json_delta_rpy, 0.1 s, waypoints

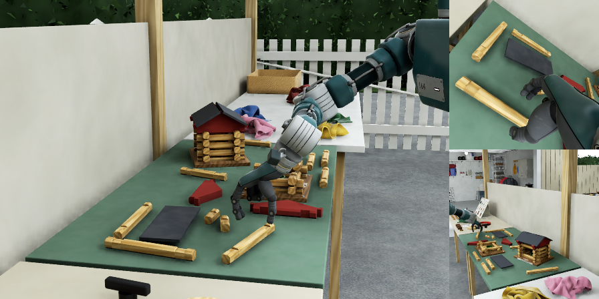R 575 130 69, -1 0 -100, 81 -59 -1, 61, tips 15 9 124, 24 84 125, 6 85 126, -10 40 66, -21 39 59. Base. Camera 811 1352 524, -13 -96 -23, -99 14 -1

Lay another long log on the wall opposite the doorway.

{"arm": {"position": {"x": 12.1, "y": 22.8, "z": -15.2}, "rotation": {"roll": -0.2, "pitch": -0.3, "yaw": -2.0}, "thumb": {"thumb_x": 0.1, "thumb_y": 0.8, "thumb_z": 0.0}, "middle": {"middle_x": 0.0, "middle_y": -0.2, "middle_z": 0.0}, "ring": {"ring_x": -0.1, "ring_y": 0.4, "ring_z": -0.7}, "little": {"little_x": -0.4, "little_y": 0.0, "little_z": -0.6}}}
